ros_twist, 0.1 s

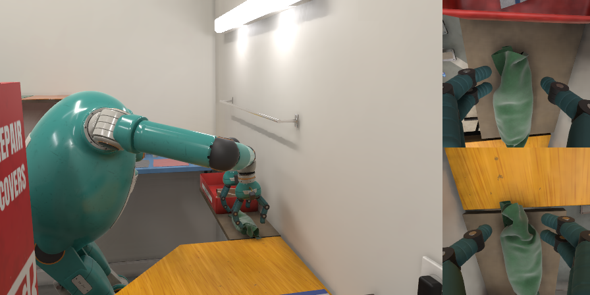R 523 -174 758, 11 -1 -99, -99 13 -11, 61, tips 0 -40 145, 12 39 147, -12 39 147. L 538 7 756, 11 -2 -99, 99 -12 11, 61, tips 0 40 145, 12 -38 146, -12 -39 147. Base. Camera 0 -1480 1276, 30 94 -18, 95 -30 0

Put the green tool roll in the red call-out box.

right_twist: {linear: {x: -0.001, y: -0.001, z: -0.026}, angular: {x: -0.03, y: 0.05, z: 0.00}}
right_gripper: {position: 0.061}
right_thumb: {thumb_x: 0.000, thumb_y: 0.000, thumb_z: 0.000}
right_index: {index_x: 0.000, index_y: 0.000, index_z: 0.000}
right_middle: {middle_x: 0.000, middle_y: 0.000, middle_z: 0.000}
left_twist: {linear: {x: -0.001, y: -0.001, z: -0.022}, angular: {x: -0.03, y: 0.05, z: 0.00}}
left_gripper: {position: 0.062}
left_thumb: {thumb_x: 0.000, thumb_y: 0.000, thumb_z: 0.000}
left_index: {index_x: 0.000, index_y: 0.000, index_z: 0.000}
left_middle: {middle_x: 0.000, middle_y: 0.000, middle_z: 0.000}
cmd_vel: {linear: {x: 0.000, y: 0.000}, angular: {z: 0.00}}
